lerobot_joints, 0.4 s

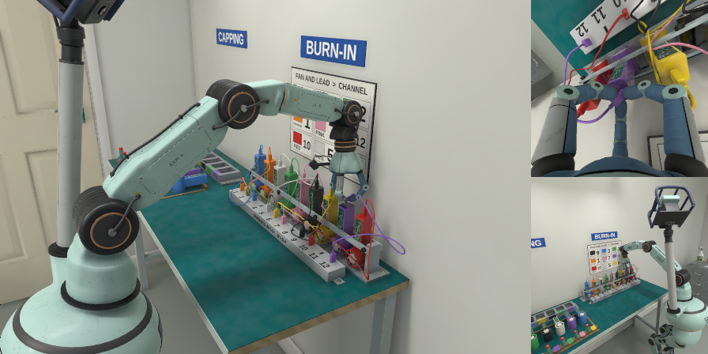R joints -2 40 57 -10 75 -25, 607 -17 171, -3 -17 -99, 86 50 -11, 12, tips 0 -13 132, 14 8 132, -10 8 132. Torso joints 208. Base. Camera -126 -873 683, 45 82 -37, 88 -48 -1
{"j1.pos": -2.4, "j2.pos": 39.5, "j3.pos": 57.5, "j4.pos": -10.3, "j5.pos": 75.0, "j6.pos": -25.4, "grip.pos": 8, "thumb_x.pos": 0.0, "thumb_y.pos": -13.2, "thumb_z.pos": 132.4, "index_x.pos": 13.7, "index_y.pos": 7.7, "index_z.pos": 131.9, "middle_x.pos": -9.8, "middle_y.pos": 8.1, "middle_z.pos": 131.8, "t1.pos": 207.8, "forward.pos": 0.0, "left.pos": 0.0, "turn_left.pos": 0.0}

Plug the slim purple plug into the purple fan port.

{"j1.pos": -4.3, "j2.pos": 35.5, "j3.pos": 65.2, "j4.pos": -17.7, "j5.pos": 67.7, "j6.pos": -18.6, "grip.pos": 0, "thumb_x.pos": 0.0, "thumb_y.pos": -7.9, "thumb_z.pos": 129.3, "index_x.pos": 8.9, "index_y.pos": 5.0, "index_z.pos": 128.5, "middle_x.pos": -4.7, "middle_y.pos": 2.8, "middle_z.pos": 128.3, "t1.pos": 207.8, "forward.pos": -0.2, "left.pos": -0.2, "turn_left.pos": 0.0}
